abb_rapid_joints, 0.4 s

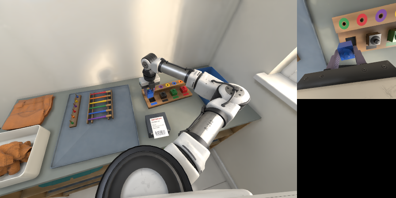R joints 58 92 -93 105 90 -87 29, 733 -48 923, 1 0 -100, 31 -95 1, 40. Torso joints 677. Base. Camera 246 -6 1463, 62 -5 -78, -7 -100 0
MoveAbsJ [58.1,91.5,-92.8,105.3,90.2,-86.6,29.3], vmax, fine, tool0;
g_MoveTo 39.7;
Set_torso [677.5];
Set_base [0.0,0.0,0.0];

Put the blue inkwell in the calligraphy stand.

MoveAbsJ [59.3,89.1,-95.7,103.7,87.2,-84.3,29.2], vmax, fine, tool0;
g_MoveTo 29.8;
